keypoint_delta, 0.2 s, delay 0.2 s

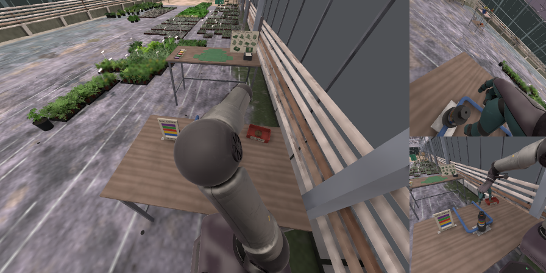R 16 473 422, 0 100 0, -100 0 4, 54, tips 15 0 124, 15 94 125, 6 44 74, -10 40 66, -22 39 59. Base. Camera 777, 0 75 66, 100 0 0

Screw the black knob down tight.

R501492498505500498496500499t500500500i500500500m500500500r500500500l501501500 B500500500
